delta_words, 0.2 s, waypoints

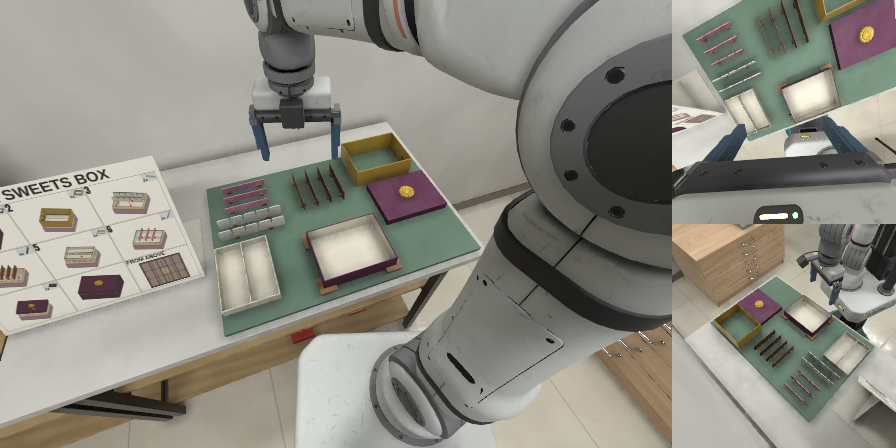R -63 330 403, 0 100 0, 100 0 3, 110. Camera 651, 0 80 59, 100 0 0

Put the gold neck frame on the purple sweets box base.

R close 40
